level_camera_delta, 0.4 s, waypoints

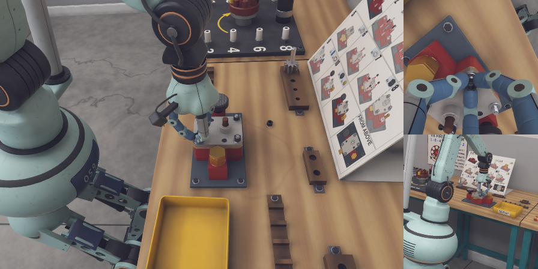R -40 458 442, 0 100 1, -38 -1 92, 8, tips 0 -11 147, 11 6 146, -11 6 147. Base. Camera 1359, -5 72 69, 100 7 0

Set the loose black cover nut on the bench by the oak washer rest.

R500497500499470499492t500509496i490495495m511494494 B500500500
